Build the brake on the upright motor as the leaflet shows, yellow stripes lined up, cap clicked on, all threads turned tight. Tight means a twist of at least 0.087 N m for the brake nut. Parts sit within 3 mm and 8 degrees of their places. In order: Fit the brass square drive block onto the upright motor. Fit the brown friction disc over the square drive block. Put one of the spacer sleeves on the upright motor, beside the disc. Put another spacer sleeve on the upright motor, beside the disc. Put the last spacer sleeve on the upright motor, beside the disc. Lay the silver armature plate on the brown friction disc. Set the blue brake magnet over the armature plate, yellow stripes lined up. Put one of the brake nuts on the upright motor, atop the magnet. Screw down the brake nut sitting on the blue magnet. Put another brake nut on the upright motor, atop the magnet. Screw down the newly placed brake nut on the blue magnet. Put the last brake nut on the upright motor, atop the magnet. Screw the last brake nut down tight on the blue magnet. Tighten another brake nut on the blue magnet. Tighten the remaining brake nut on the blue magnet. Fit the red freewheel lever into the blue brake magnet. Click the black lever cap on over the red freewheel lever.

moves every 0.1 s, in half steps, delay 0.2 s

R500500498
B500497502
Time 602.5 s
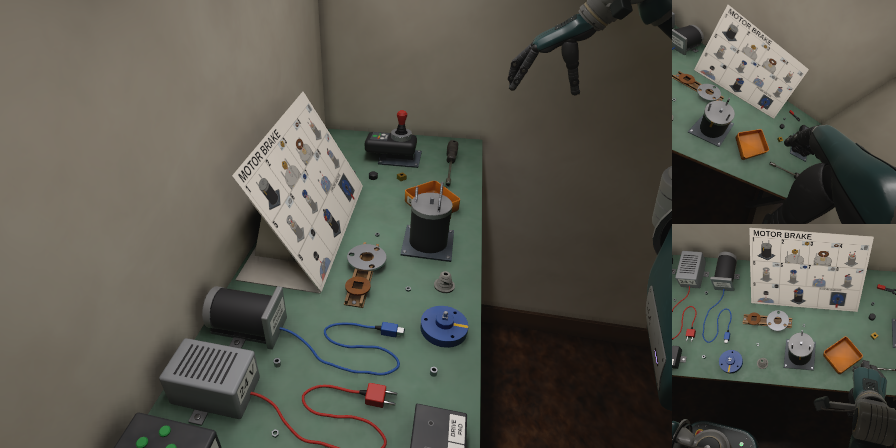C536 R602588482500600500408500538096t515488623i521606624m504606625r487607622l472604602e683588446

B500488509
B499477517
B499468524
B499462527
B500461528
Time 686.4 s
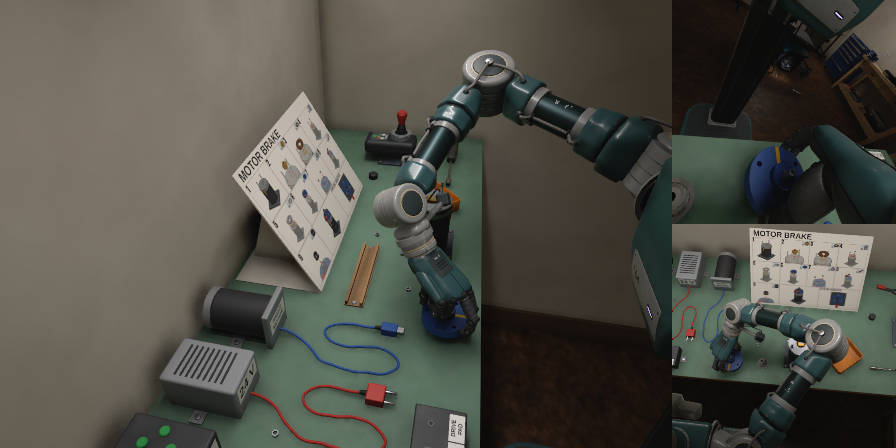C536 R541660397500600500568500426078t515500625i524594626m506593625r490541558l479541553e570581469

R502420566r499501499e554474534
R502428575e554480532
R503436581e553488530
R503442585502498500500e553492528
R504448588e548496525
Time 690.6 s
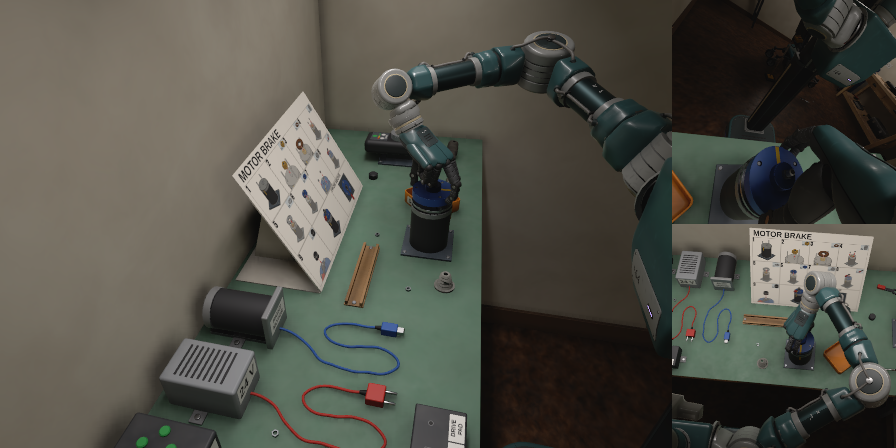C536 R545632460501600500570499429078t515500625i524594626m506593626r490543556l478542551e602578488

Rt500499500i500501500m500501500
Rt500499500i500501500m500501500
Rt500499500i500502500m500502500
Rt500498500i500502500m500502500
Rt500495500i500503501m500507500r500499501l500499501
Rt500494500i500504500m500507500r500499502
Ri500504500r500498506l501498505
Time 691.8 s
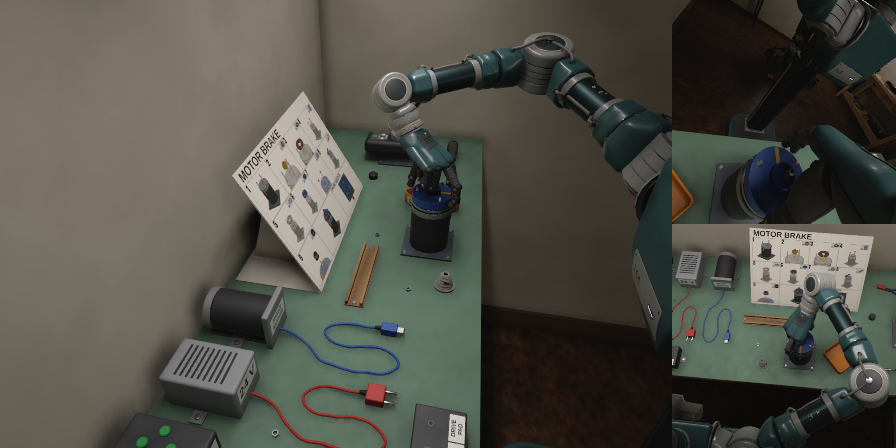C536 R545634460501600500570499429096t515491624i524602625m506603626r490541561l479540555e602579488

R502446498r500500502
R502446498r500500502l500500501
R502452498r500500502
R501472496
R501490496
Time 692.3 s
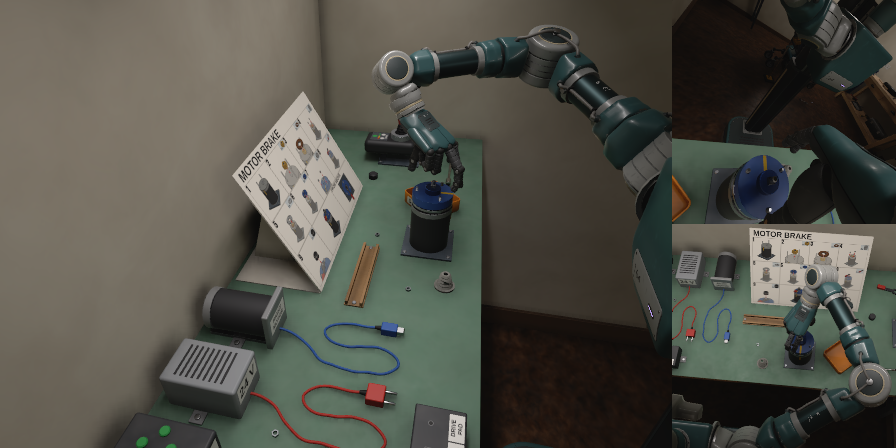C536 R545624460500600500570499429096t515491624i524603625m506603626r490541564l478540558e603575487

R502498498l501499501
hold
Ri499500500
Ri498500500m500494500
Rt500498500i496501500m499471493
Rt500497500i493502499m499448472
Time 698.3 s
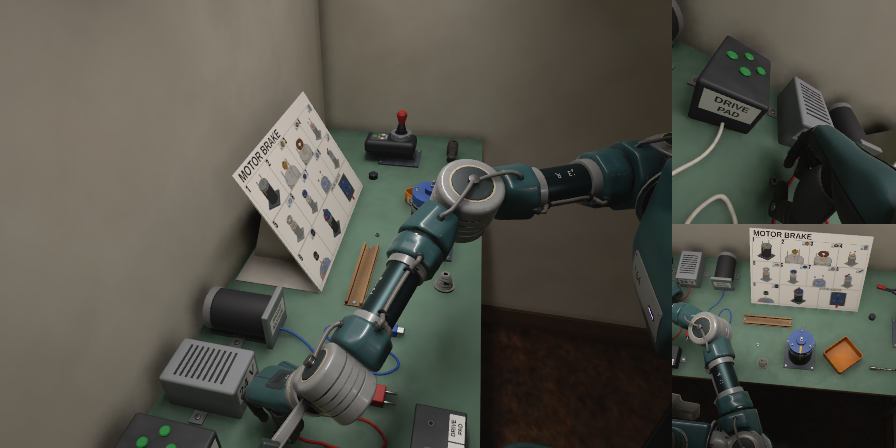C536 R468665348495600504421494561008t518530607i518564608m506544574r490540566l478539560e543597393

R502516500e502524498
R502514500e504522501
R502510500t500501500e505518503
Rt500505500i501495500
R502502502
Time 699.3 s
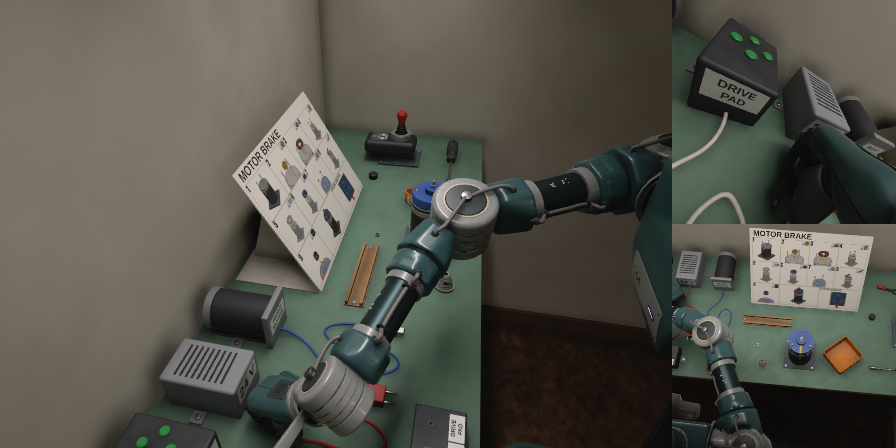C536 R468671349495600504421494561001t518535607i519559608m506544574r490540566l478539560e543605393

Rt501502498i501498498m500500498r500500498l501500498
Rm500500497r500500497
Rt501504498i501496498m500500497l501500497
Rt500503499i500497499m500500497r500500497l501500497
Rt500502500i500498500m500500497r500500497
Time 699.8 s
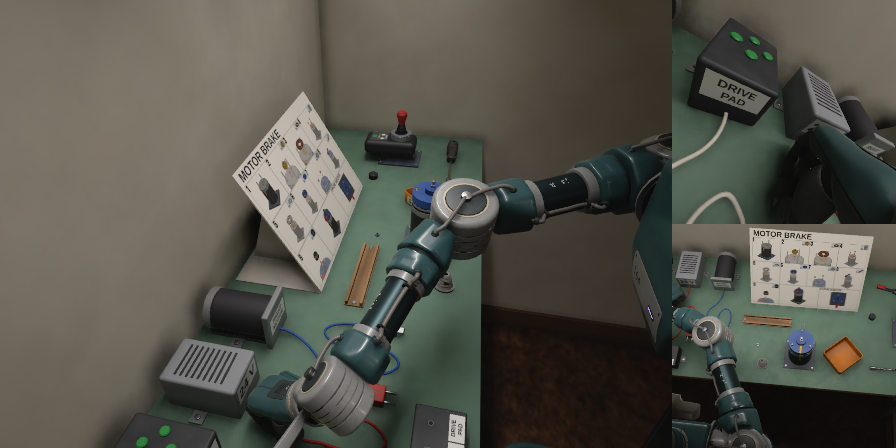C536 R468671349496600504421494561000t518535606i519556607m506544573r490540564l479539558e543605393

Rt500502499m500500497l500501498
Rr500501498
hold
hold
hold
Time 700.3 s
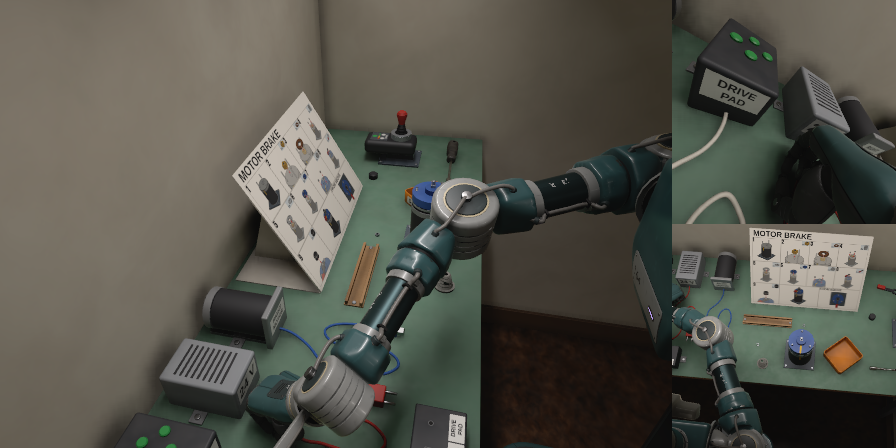C536 R468671348495600504421494561000t517535606i519556608m507544568r490540560l479540555e543605393

R503500504
hold
hold
hold
R502484500e501504506
R504466501e498496511
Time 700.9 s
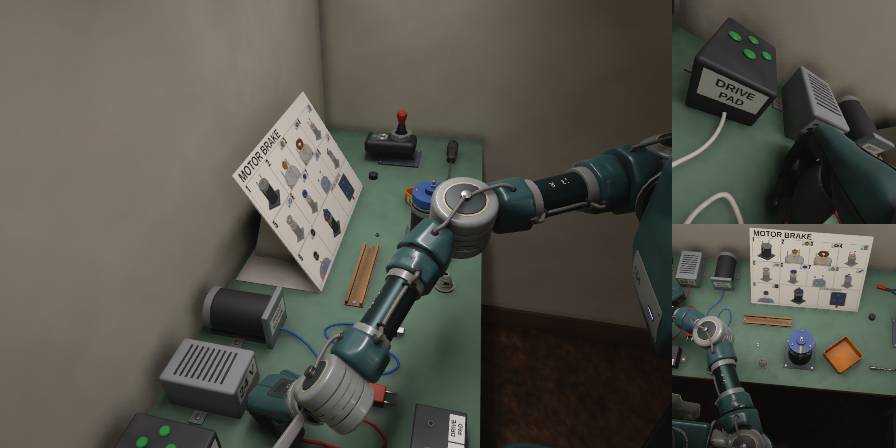C536 R468671349495600504421494561000t517534606i519556608m507544568r490541560l479540555e543605393

R507444507e495472521
R515428516e494454535
R529418532
R544414548
R559416564500498500500
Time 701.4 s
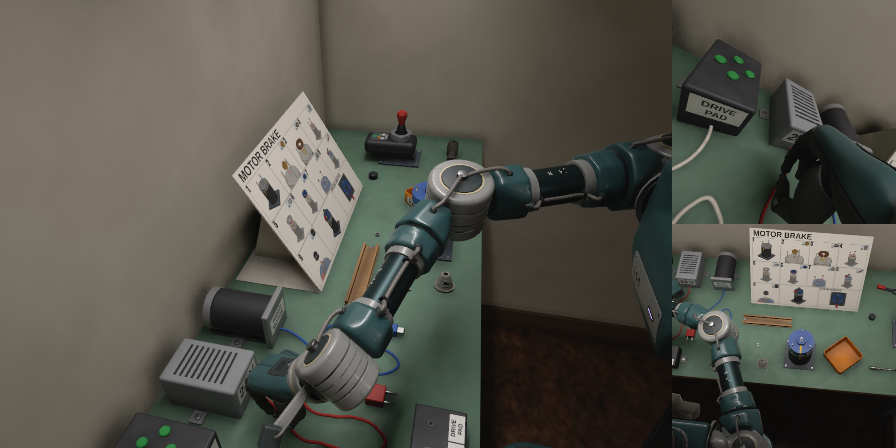C536 R469661350495600504421494561000t517535606i519556608m507544568r490541560l479540555e542600398

R569420574500496498500i500497498e512440612
R574430581500494498500t500503499
R578436585500492498500t501504499i501496498m500500499r500501499l500500499
R581446586500490498500m500501498
R583450588500490498500r500501498l500501498e548464612
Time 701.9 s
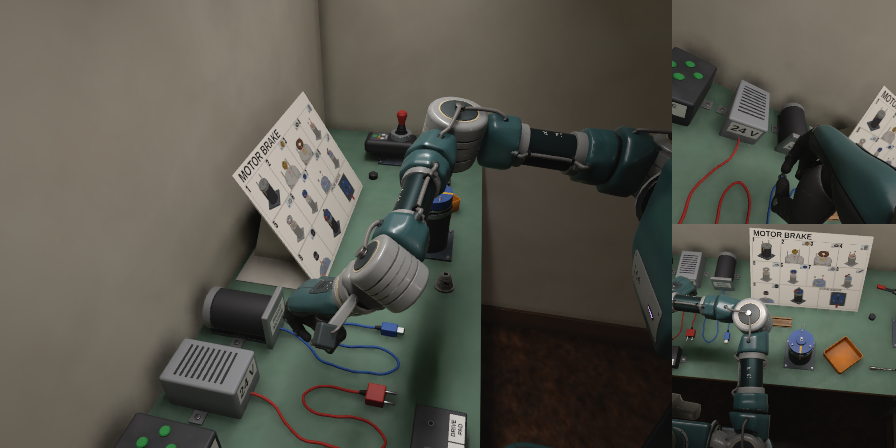C536 R486638369495600504419493558000t517534606i519555608m507544568r490541560l479540555e544585424

R583456590502490498500m500501498
R583462588502490498500
R580470584502490498500
R578474581500490498500
R571482574500492498500e576496585
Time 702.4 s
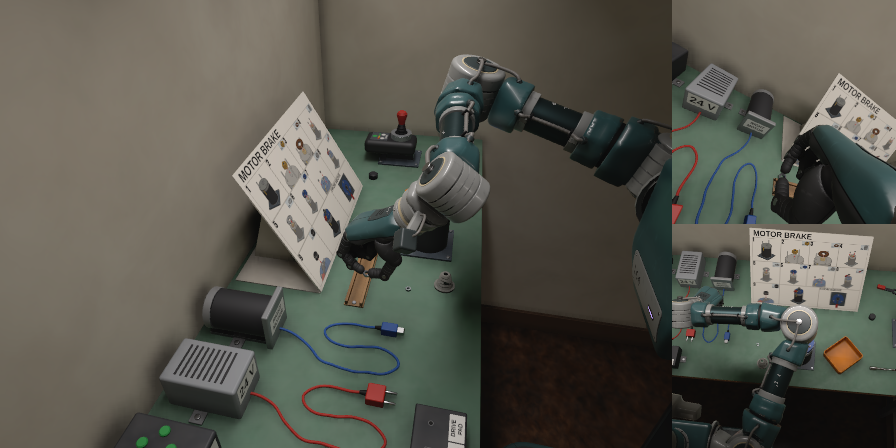C536 R507626392494600503414493550000t518534607i519555608m507545565r490542558l478541553e557577453

R563488565502494498500
R551498553502494498500
R543506542i500498499
R531514529500496500500t501503498m500499501r500500501l500500501
R519520517m500499502l500499501
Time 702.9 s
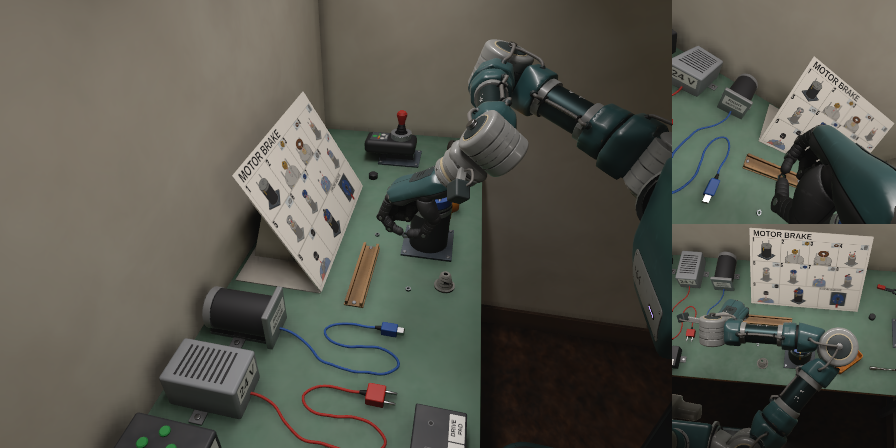C536 R524623409494600502411494545000t518534607i519555608m507545565r490542558l478541553e576577473

R509516507r500500502
Rl501499501
R502498498
hold
hold
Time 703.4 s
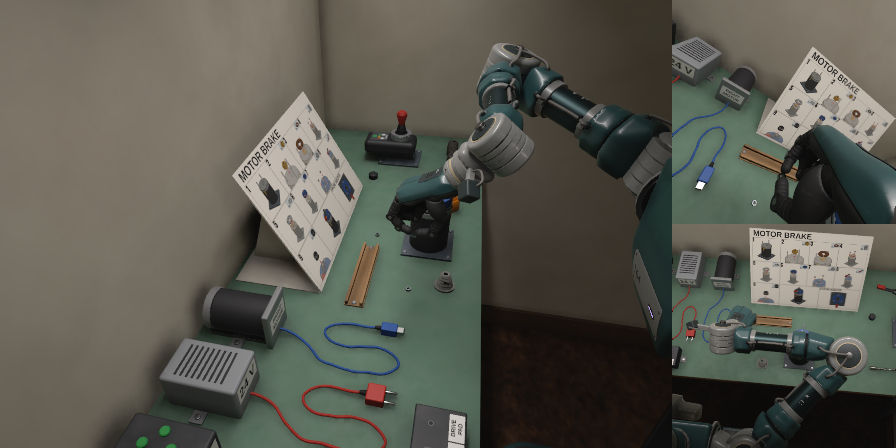C536 R527626413494600503410494543000t518535607i519555608m507544567r490542560l479540554e582580478

hold
hold
R501498494
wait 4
B499496500
B498488500
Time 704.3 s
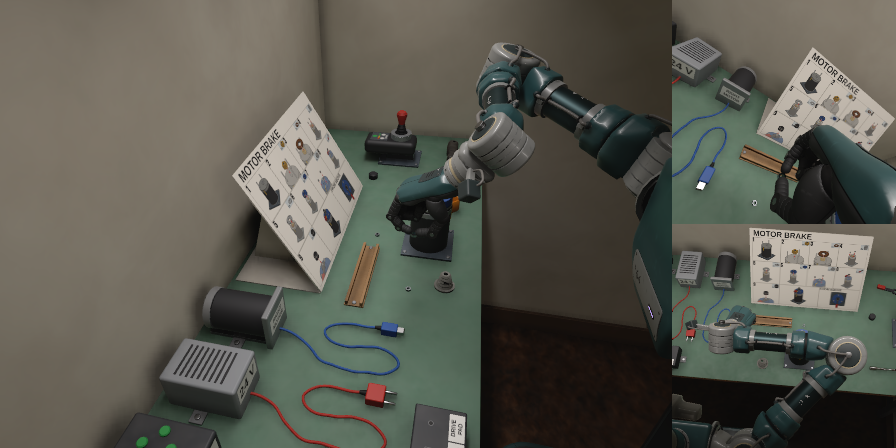C536 R527626413494600502410494543000t518535607i519555608m507544567r490542560l479540554e581580478

R502500500 B497477500
B496468500
B494460500
B493455500
B492451500
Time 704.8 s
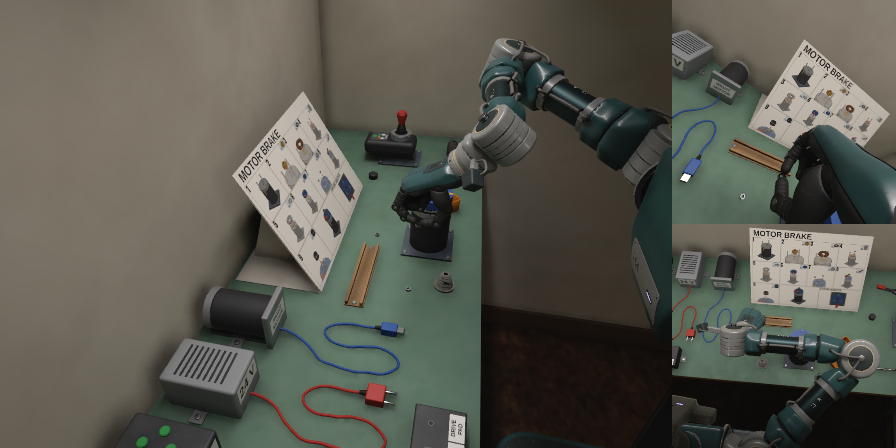C536 R530626420494600503410494543000t518535607i519555608m507544567r490542560l479540554e585580486

B492449499
B492448500
B493449500
B493451500
B494456500
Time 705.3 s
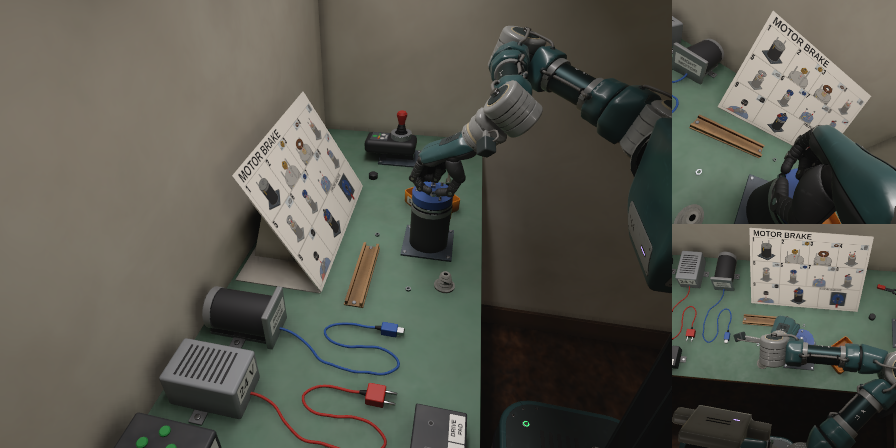C536 R542626447494600502410494543000t518535607i519555608m507544567r490542560l479540554e595580510

B494462500
B496470500
B497479500
B498488500
hold
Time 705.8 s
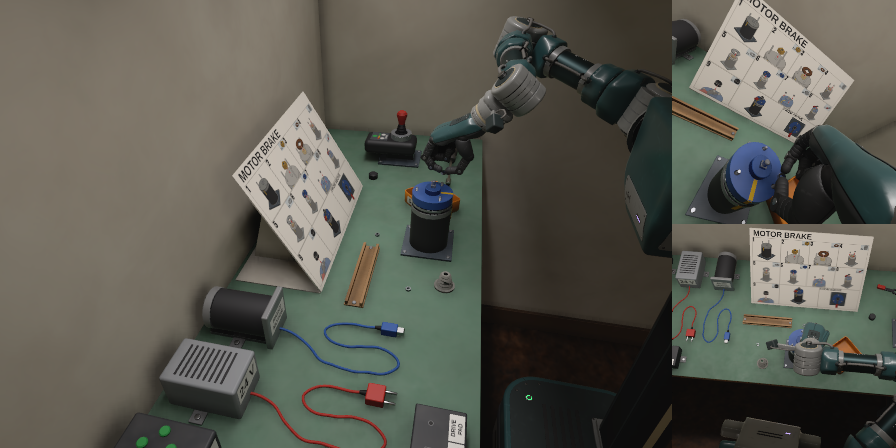C536 R550626465494600502410494543000t518535607i519555608m507544567r490542560l479540554e604580530

hold
hold
hold
hold
hold
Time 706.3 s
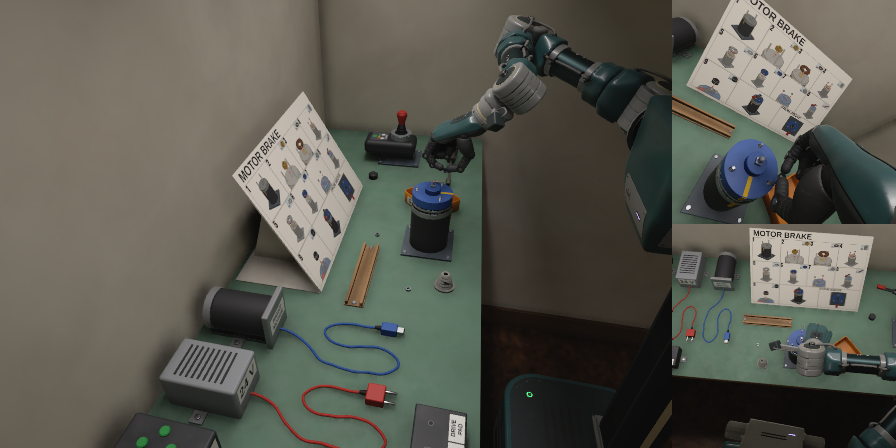C536 R551626467494600503410494543000t518535607i519555608m507544567r490542560l479540554e605580532

hold
hold
R499510496500478500500
R499520496500456498500
R500526500500446498500
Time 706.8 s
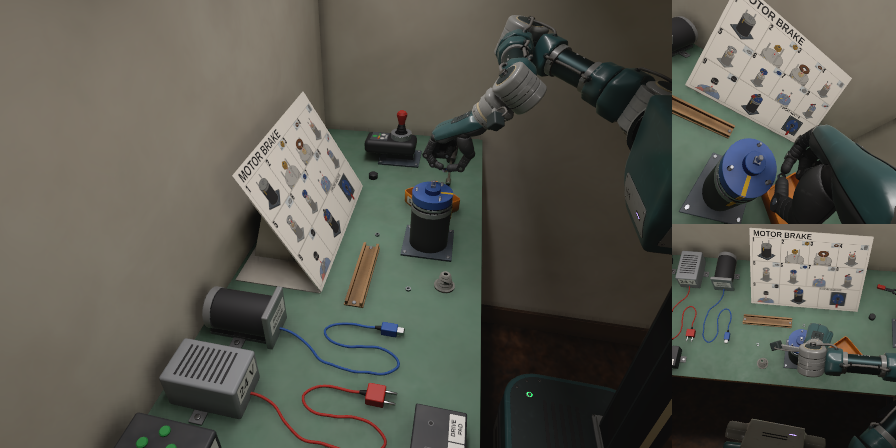C536 R551626467494600502410494542000t518535607i519555608m507544567r490542560l479540554e605580533

R500524498498450498500
R499516496498468498500t499503499m500500501
R499504496500488500500
hold
hold
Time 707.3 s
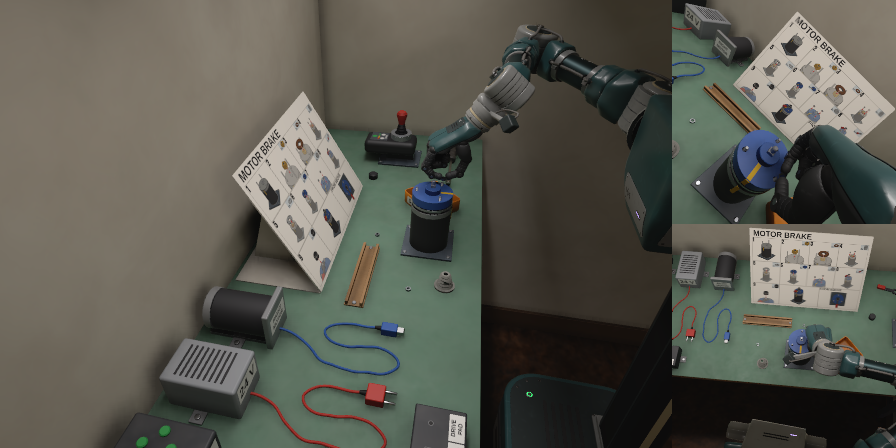C536 R551632467496600500400496506000t518535607i519555608m507544568r490542560l479540554e615587540

R498502500490500489500
R496504503481500481500
R496504503485502484500
hold
R501502496
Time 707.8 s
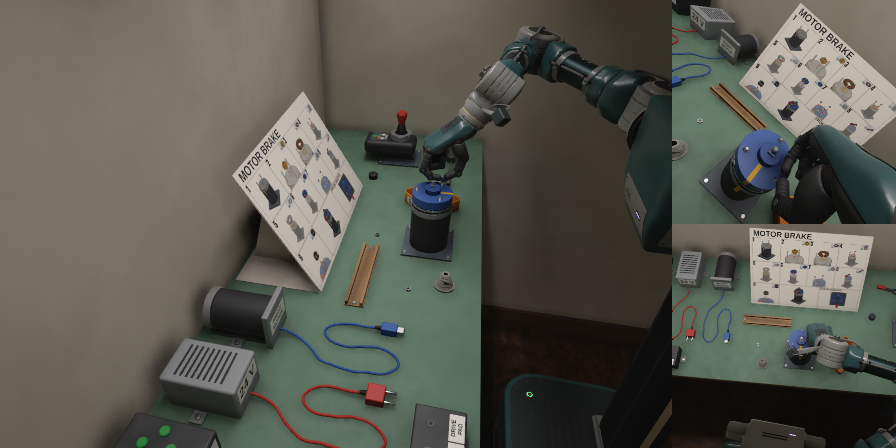C536 R550632468504600491400505506000t517535607i519555608m507544568r490542560l479540554e617588540

R501504496
R502506498
R502506498
R502506498
R502508498500506500500e502496502
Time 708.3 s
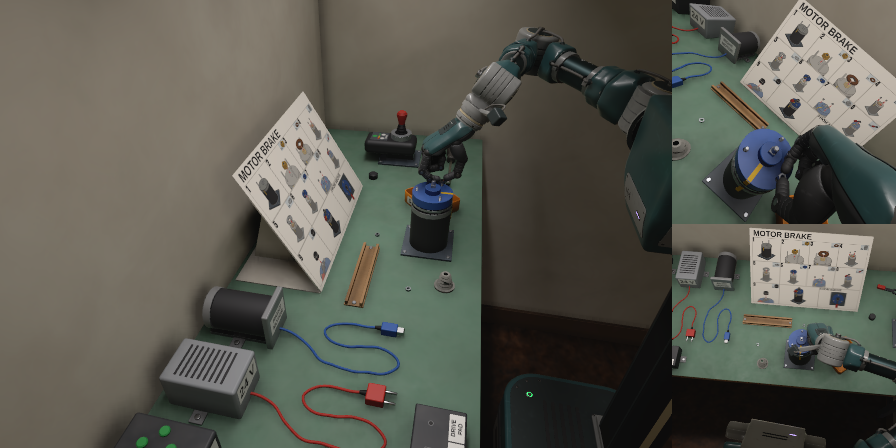C536 R550633467505599491400506506000t517535607i519555608m507544568r490542560l479540554e617588540

R504506497500544500500
R504504499500584500500t501503498
R504502499500606500500e421480452
R504502497500612500500t501503499i500497499e413472439
R504502497502614500500t501504499m500500499r499500499e420442428
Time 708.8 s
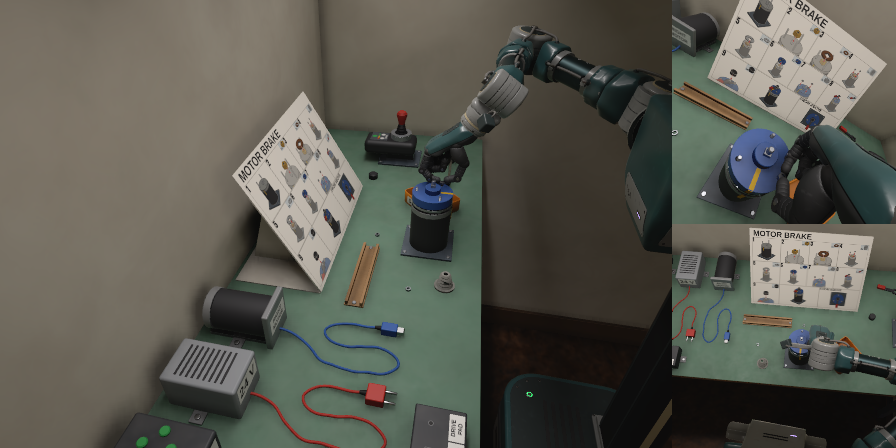C536 R551634468502599489407506535000t517535606i519555608m507544568r490542560l479540554e611587537

R504502497502612498500m500500498l500501499e436406417
R504502497504612497500i501496498r500500498e451392411
R504502499504606497500t501503499i501497499e465400410
R502504498511566492500t500501500i500499500m500500501r501500500l500499500e476424423
R500506498514522484500t500499500i500501500r500500501l500499501e480456440
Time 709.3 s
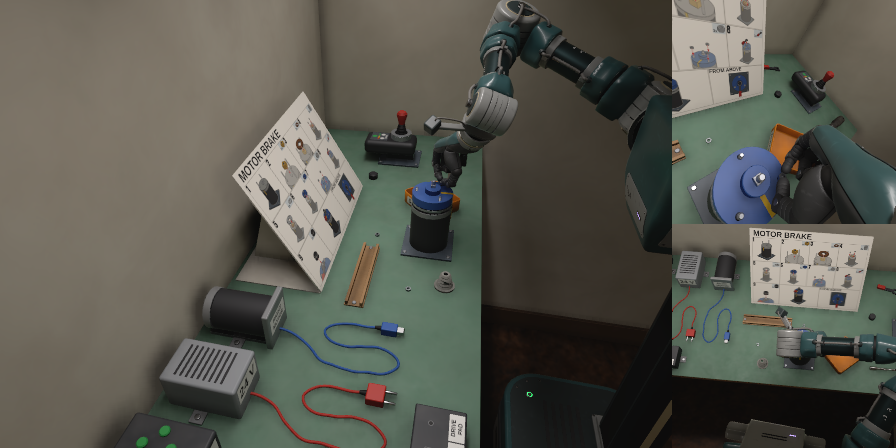C536 R551635467492599493488506599000t517535606i519555608m507544566r490542559l478541553e593569519

Rt500498500
R500506500503498493500t500497501i499502500
Rt500496501i499503500
Rt500496501i499504500
R502498498500494500500t501499500i500501500e504494499
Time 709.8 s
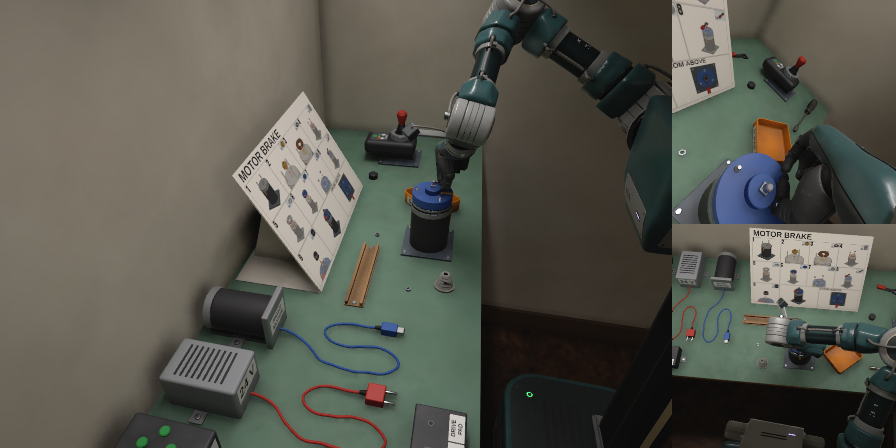C536 R551636467500600499506501600003t517532606i518557608m507544567r490542560l478540554e589558507

R501496496500456500500e519488515
R501494496500412500500t501503500i500501500m500500507r500498506l501499505
R503494495500386500500t500503499i500499498m500500506
R502496498498380500500t500503500i500501499m500500503r500500504l500500503e569508580
R499500496498378500500i500501500m500500502r500500502l500500502
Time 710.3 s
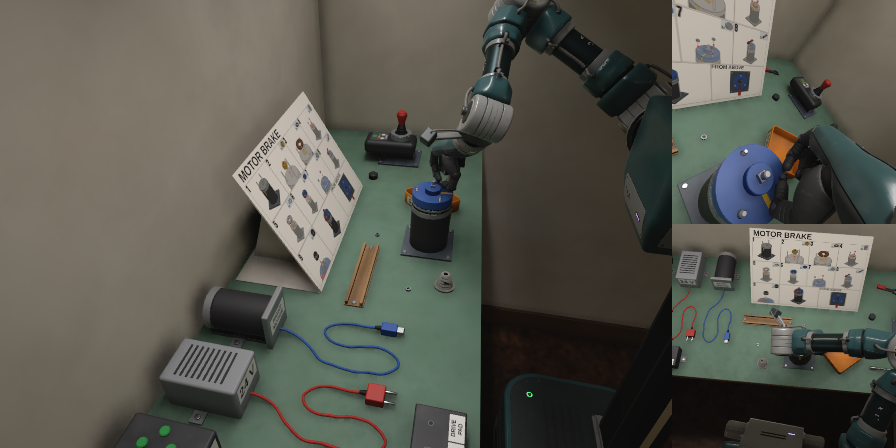C536 R551635467500600499465501594005t518531606i518560608m507543571r490540563l479539557e593557510

R499500496500378500500t500502501i500498501l500500501e592536593
R499500496500382500500t500504501i500496501
R499498496498390500500t500504500e587540565
R499498496498426502500i500500499
Rt500500499i501496498
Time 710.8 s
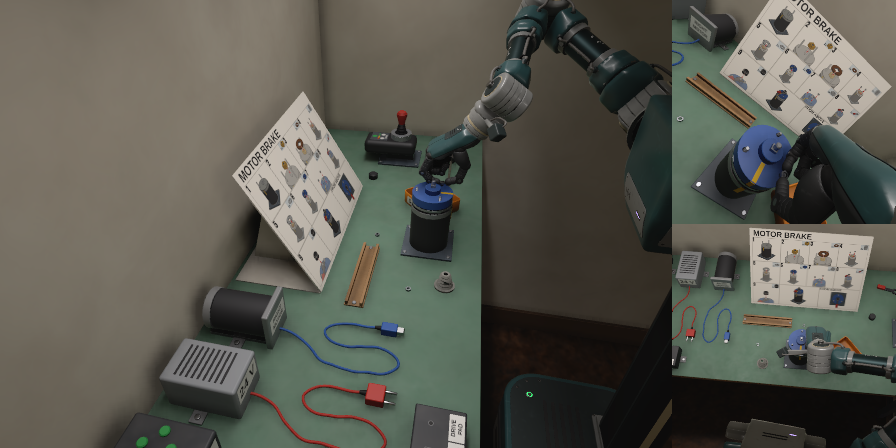C536 R551635467501600500401501513000t518536607i518558609m507543574r490540566l479539560e613563531

R501500496500532500500t501507495i502490494m500500498r500501498l500501498e479508493
R502502498500582498500t501509494i502488494m500500497r500500497l501500497
R504502497500610500500m500500497e415468439
R504502497500620502500t502511494i503488493m500500497r500500497l501500497
R504500497502624500500m500500497r500500497e409468409
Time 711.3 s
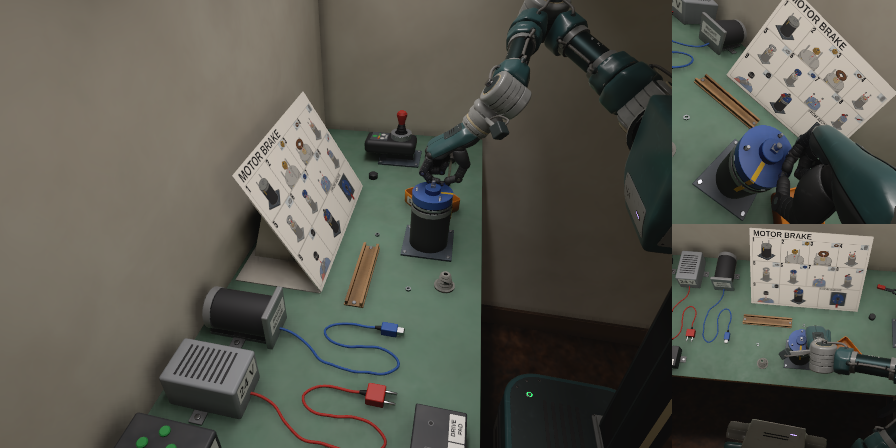C536 R551635467501600499404501526000t517536606i518558608m507543572r490540564l479539558e614565533

R504500497502626500500t502512493i501487492m500500497l500500498
R501500496502624500500t503512494i496488493m500500497r500500497l500501498e430490418
R502500498502620500500i494490494m500500497l500500498e451472419
R502500500502588500500t502505498i497494497m500500499r500500499l501500500e473466435
R504500499502544500500t500500499i504498499m500500502r500500502l500500501
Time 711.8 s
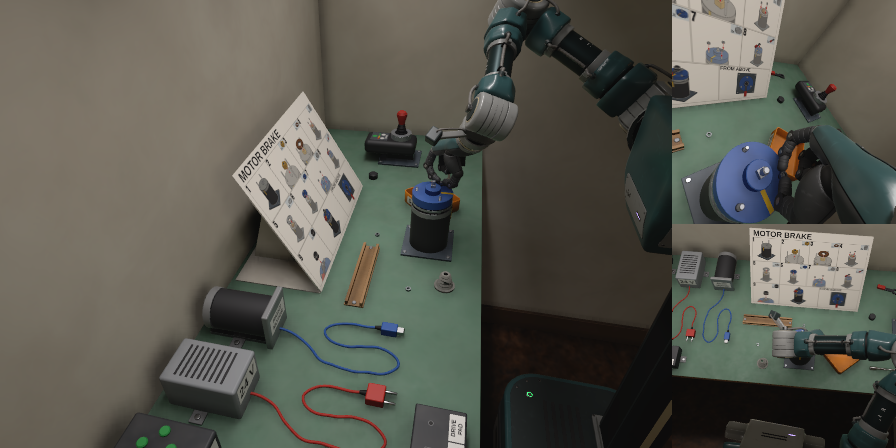C536 R551635466500600499479501598000t515537606i522556608m507543567r491540560l479540554e593559512

R500502500500480500500t500499500i502500499r500500502
R500502502500422500500t500498500i503501499l500500501e530494534
R502500500500388500500i502502500
R502500500500376500500i501503500m500500501r500500501l500500501e565506579
R500500498500374500500t501498501i497504501m500500503r500500502l500500502
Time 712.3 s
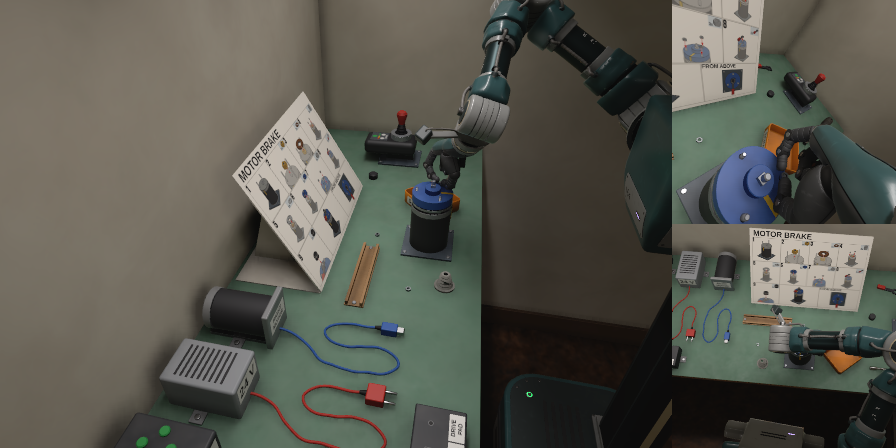C536 R551635467500600499472501596000t516535605i527555607m507543569r491540561l479540555e592553507

R499498496500376500500t502499501i495503501m499500505r499500505l500499504e588534597
R499498496500380500500i492497500
R499498494498386500500e590548579
R499498496498412502500i497495500m500500501
R501498496498452502500t500503499i499498499
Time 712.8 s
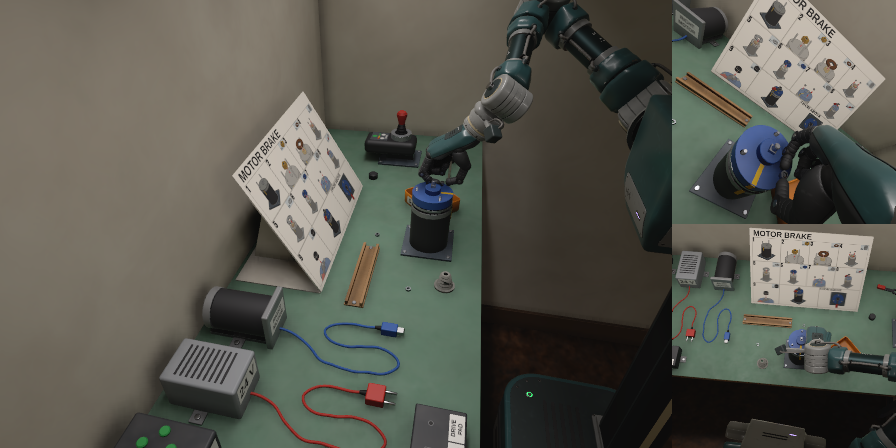C536 R551635467501600500402501520002t517533607i520558608m506543574r490540566l479539559e612560529

R503498495500506502500t501509496i501493496m500500498r500501498l500501499e497520507
R503500495500562500500t502515492i503488491m500500497r500500497l501500497e453522487
R504500497500600500500t502517490i504484488m500500497l501501497
R504500497500618502500m500500497r500500497
R504500497502624502500i504484489m500500497r500500497l501501498e405460410
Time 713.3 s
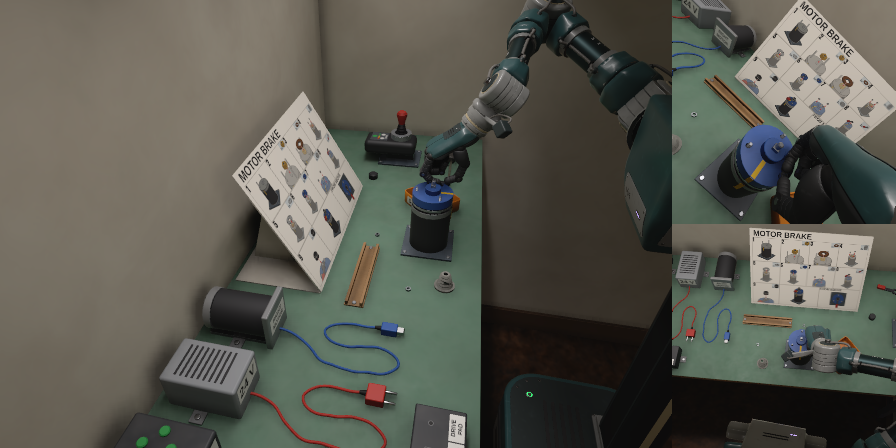C536 R551635467501600499402501518000t516536606i518557608m506543572r490540564l479539557e616566534

R504500497502626500500m500500497l500500498e416460404
R504500497502624500500m500500497r500500497l500500498
R504500497502620500500e444476416
R502500498502602500500t502510495i502490494e466464424
R502500498504562501500t500502499i500498499m500500501r500500501l500500501
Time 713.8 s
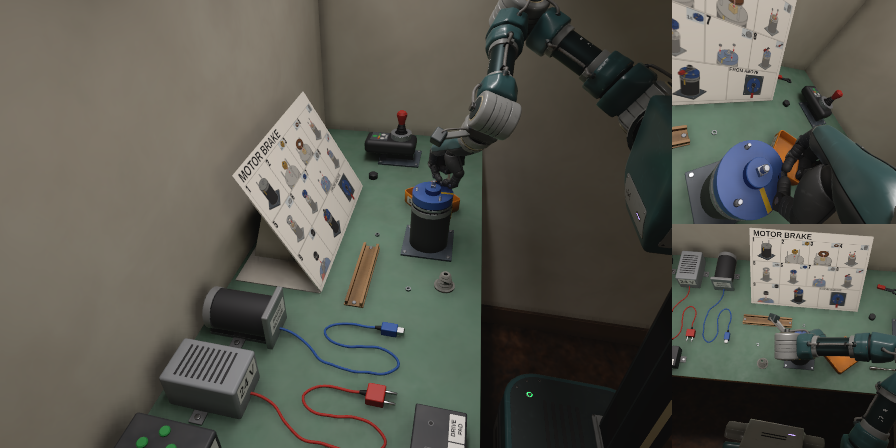C536 R551635466500600498471501596000t517536606i518557608m506543567r490540560l479540554e594559514

R502500500502508502500t500499500i500501500
R500500502500444500500t500498500i500502500
R500500502498398498500m500500501e545494554
R502500500500378498500t500499500
R502500498500374500500e572514586
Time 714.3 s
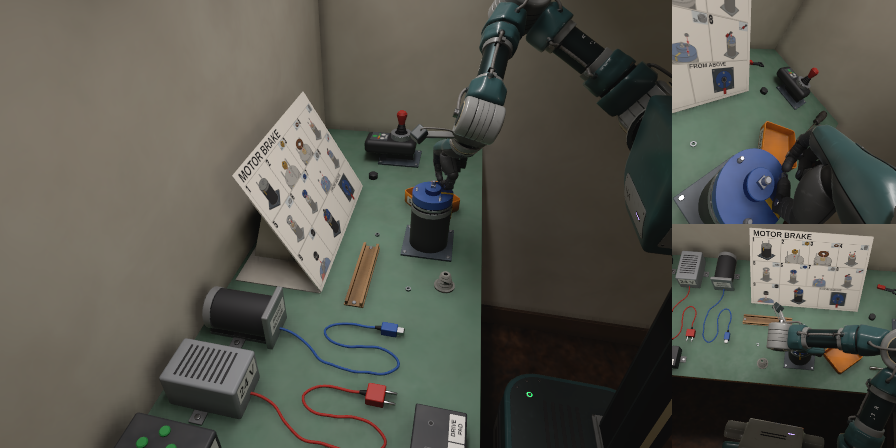C536 R551635466499600499491500600001t516535606i518558608m506543568r490540561l478540555e591554506

R499500496500376500500
R499498496498378500500t501504501i500495500m500500506r500500505l501499505e594540594
R499498496498384502500
R499496494498398502500i500500499
R501498494500436502500t501503497i501496496m500501501l500500501
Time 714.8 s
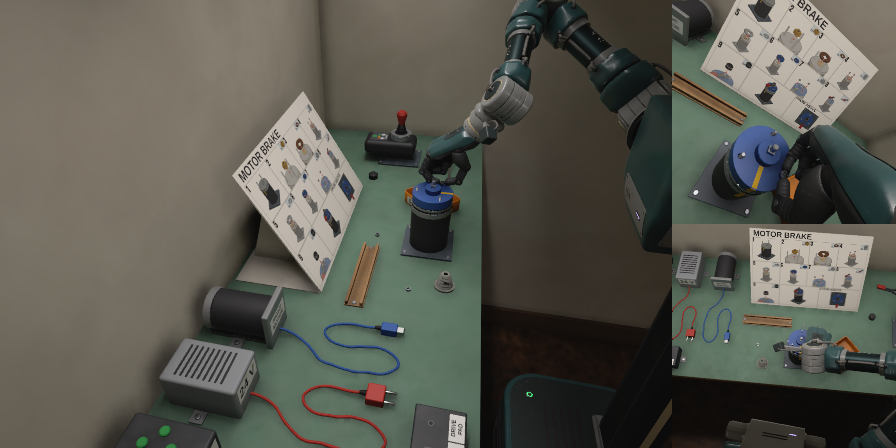C536 R551635467502600499404502528000t517535606i518558609m506543571r490540563l479539557e610559527

R501500496500482502500t501509493i502489492m500500498r500501498l500501498
R501500496500542500500t501513491i503485491m500500497r500500497l501500497e471522497
R504500497500588500500t501512493i503486492m500500497l501501497
R504500497500612500500t501510494i503488493m500500497r500500497l501501497
R504500497502622502500t501512493i503486492m500500497r500500497l501500498
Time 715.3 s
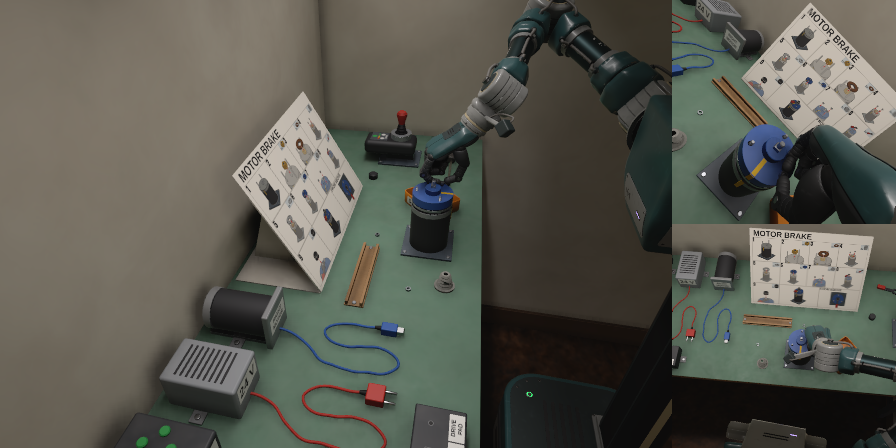C536 R551635467501600500400501503000t518536606i518558608m506543572r490541564l479539558e618566535

R503500495502624502500t501514492i502485491m500500497l500500498e408464405
R502500498502624500500t502516490i499485490m500500497r500500497l500500498e423470409
R506500499502622500500m500500497l500500498e440474416
R506500499502614500500t502513493i503487492e457470420
R506500499502574500500t500505497i501495497m500500501r500500501l500500501e479472445
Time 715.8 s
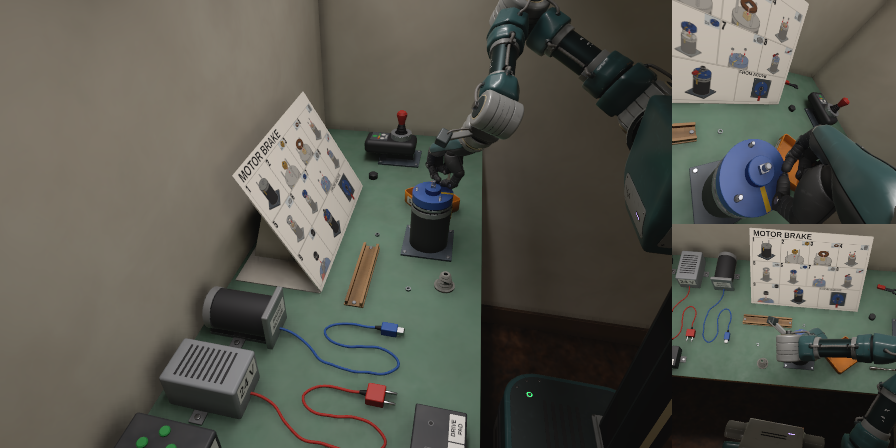C536 R551635466500600499453501588000t517536606i518557608m506544568r490540560l479540554e595559515

Rt500499500i500501500
R504500499500504500500
Rt499498500i499503500
Rt499497501i499503500
Rt499497501
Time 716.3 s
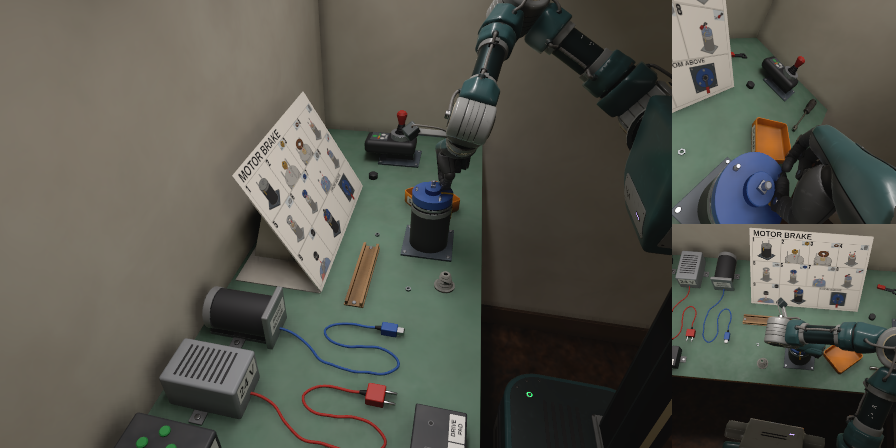C536 R552635466500600499506501600001t518535606i518558608m506543567r490540560l479540554e590555504

Ri500502500
Rt500499500i500502500m500500502r500500501l500500501
R502498498500480500500t500502500i500500499m500500504r500500503l501499502
R502498498500436500500i500499500m500500505r500500504l501499503
R500498498500400500500m500500504e543496552
R500498498498382500500l500500502
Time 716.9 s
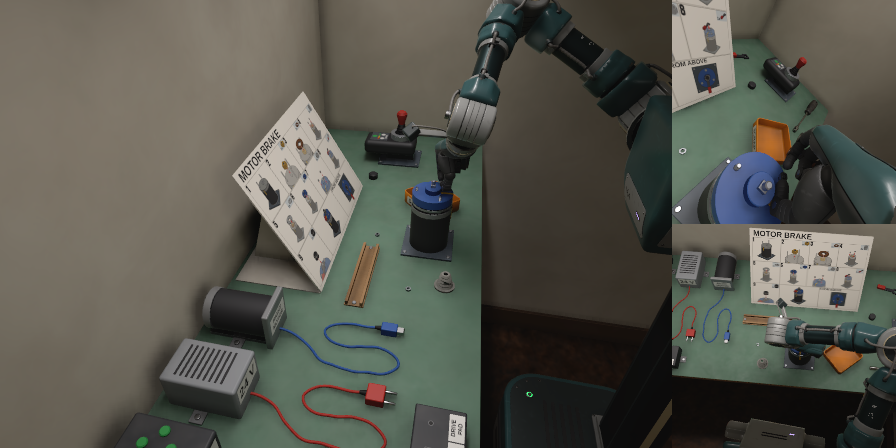C536 R551635467500600499501501600005t517532607i518561608m506543569r490540561l479540555e590555505

R500500498498378500500m500500502r500500502l500500502e572516584
R500500498500378500500
R499498496500380500500t501503500i501495500e591540591
R501500496498386500500t501504500
R499498496498404502500t500504500i500495500e575544561
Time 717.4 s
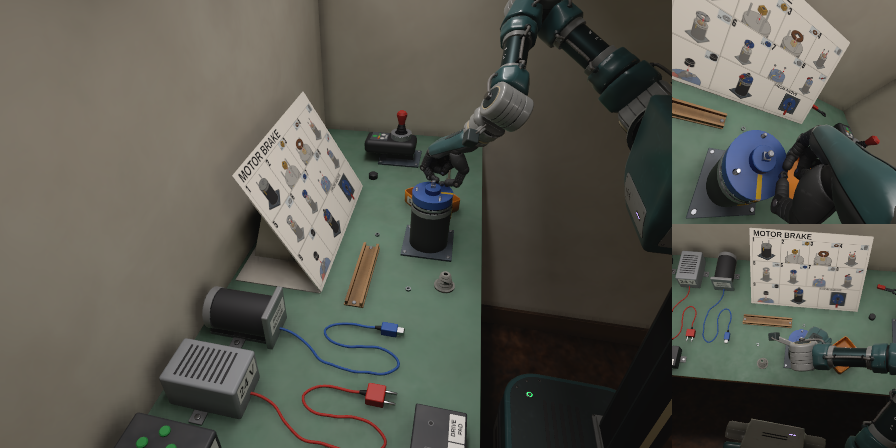C536 R551635467501600499416501554002t517534607i518560608m507543574r490540565l479539559e606557523

R499498496498442502500t500499499i500498499
R499500496498490500500t500505495i501491494m500500498r500500499l500500499e510518515
R501502496500548500500t501512491i503486490m500500497r500500497l500500497e465526495
R504502497500592500500t501513492m500500497l501500497
R504500497500616500500t502515492i503485491m500500497r500500497
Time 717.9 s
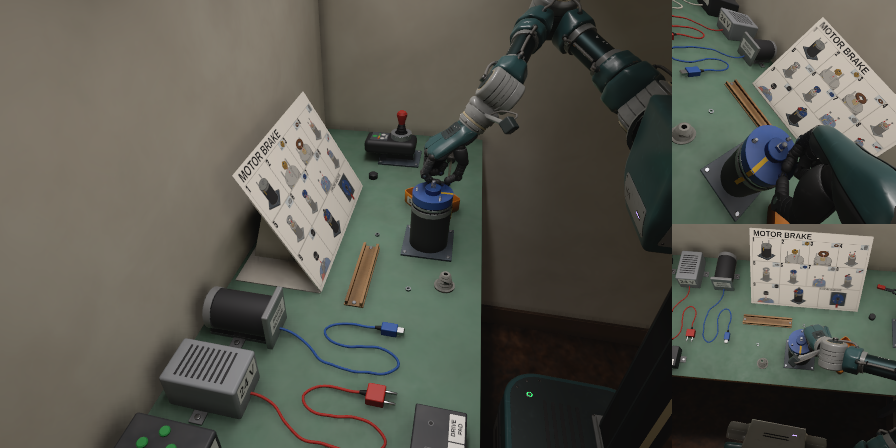C536 R550635467500600500400500492000t518536606i518557609m507543574r490540566l479539559e620565536

R504500497500622500500i503484490m500500497r500500497l501501498
R504500497502626500500t502516491m500500497l500500498e410462407
R504500497502626500500i503483489m500500497r500500497l500500498
R504500497502624500500t503517490i504483488m500500497r499500497l500500498e439472412
R504500497502612502500t502513493i503486492r500500498e459466419
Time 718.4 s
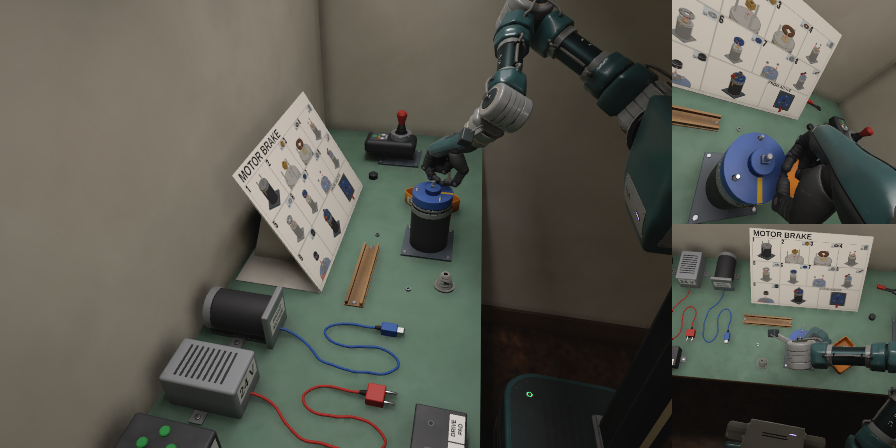C536 R551635467500600498436501577000t517536606i518557608m507543569r491540561l479539555e599561520

R504500497502576502500t501505498i501495498m500500501r500500501l500500501e479472445
R504500497502526500500t499499500i500501500m500500502
R502500500500460500500t499498500
R500500500500408500500t499497501i499503500
R502500500500384500500t500498500e553498566
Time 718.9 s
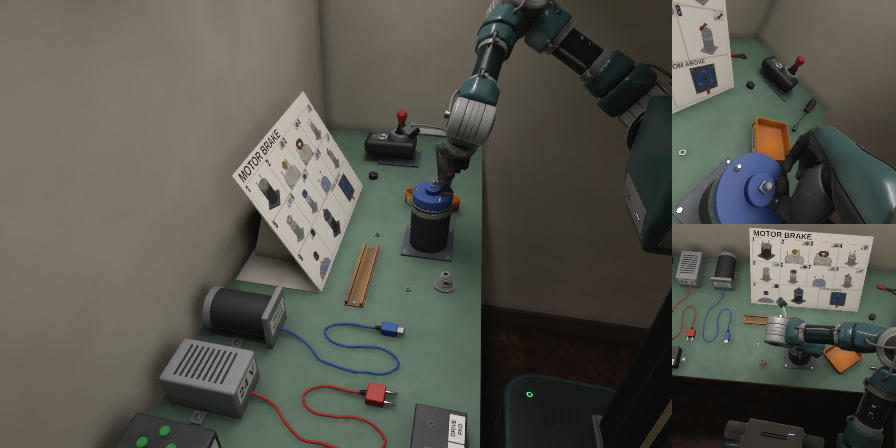C536 R551635466499600499506501600000t518536606i518557609m507543567r491540560l479539554e590555504

R502500498500378500500
R499500496500376500500t500501500m500500502r500500502l500500502e581522590
R497498496500378500500t500503500i501496499m500500506r499500506l500500505
R499496496498382500500t500505500i501494499e595546588
R499498496498392500500t500504500i501494499e586538569
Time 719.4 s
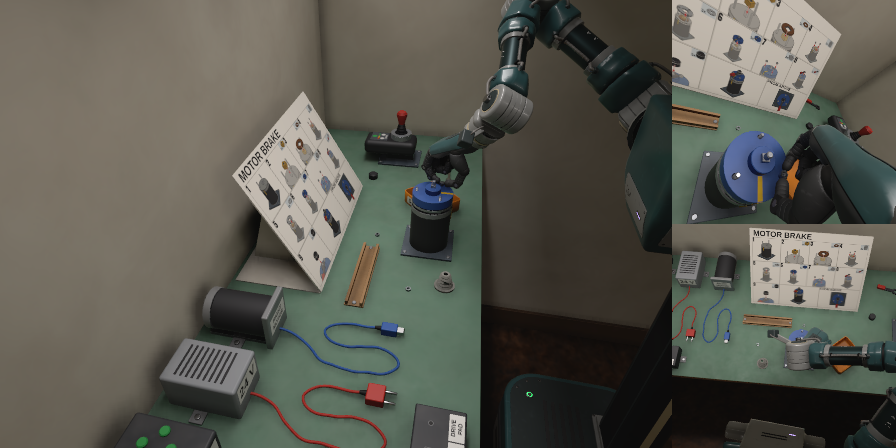C536 R551635467500600499428501570003t518533606i518560609m507543568r491540560l479539555e604557521

R499498496498426502500i500499499e558516535
Rt500503497i501494496r500501499l501500499
R501502496500526500500t501510493i502488492m500500497r500500497l501500497e488482486
R502502498500572500500t502514491i504484490
R504500497500600500500t503516490i504483489m500500497r500500497e431456436
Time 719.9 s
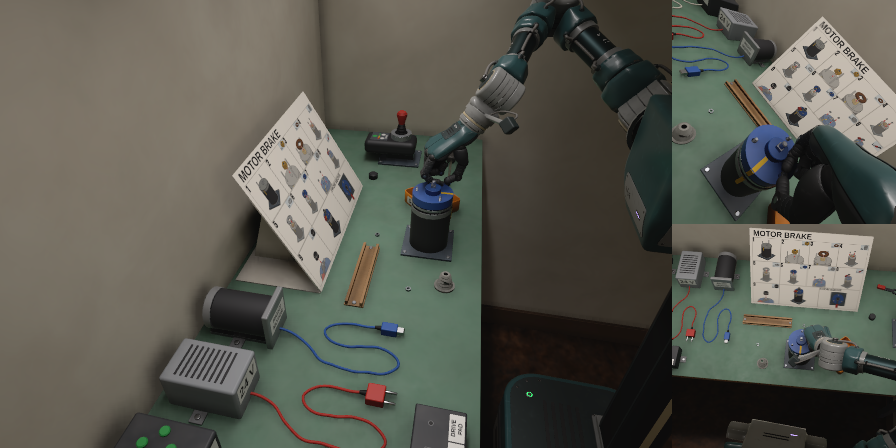C536 R551635467500600500400500490000t518537607i518557608m507543574r490540566l479539560e621563535

R504500497500614500500m500500497r500500497l501500497
R504500497502622500500m500500497e412462405
R504500497502626500500t502516490m500500497r500500497
R504500497502626502500m500500497r500501497l500500498e428488414
R504500497502622502500
